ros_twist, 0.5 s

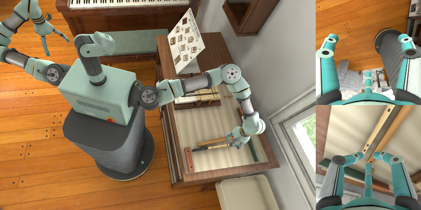R 89 -719 86, 0 -1 -100, 91 42 0, 28, tips 0 -22 146, 19 11 147, -19 11 147. L 289 453 300, 0 0 -100, 64 -76 0, 142, tips 0 82 147, 71 -41 147, -71 -41 147. Base. Camera -339 -325 1082, 47 8 -88, 27 -96 5

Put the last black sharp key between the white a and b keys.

right_twist: {linear: {x: -0.051, y: 0.094, z: 0.000}, angular: {x: 0.00, y: 0.00, z: 0.00}}
right_gripper: {position: 0.029}
right_thumb: {thumb_x: 0.000, thumb_y: 0.000, thumb_z: 0.000}
right_index: {index_x: 0.000, index_y: 0.000, index_z: 0.000}
right_middle: {middle_x: 0.000, middle_y: 0.000, middle_z: 0.000}
left_twist: {linear: {x: 0.000, y: 0.001, z: 0.000}, angular: {x: 0.00, y: 0.00, z: 0.00}}
left_gripper: {position: 0.142}
left_thumb: {thumb_x: 0.000, thumb_y: 0.000, thumb_z: 0.000}
left_index: {index_x: 0.000, index_y: 0.000, index_z: 0.000}
left_middle: {middle_x: 0.000, middle_y: 0.000, middle_z: 0.000}
cmd_vel: {linear: {x: 0.000, y: 0.000}, angular: {z: 0.000}}
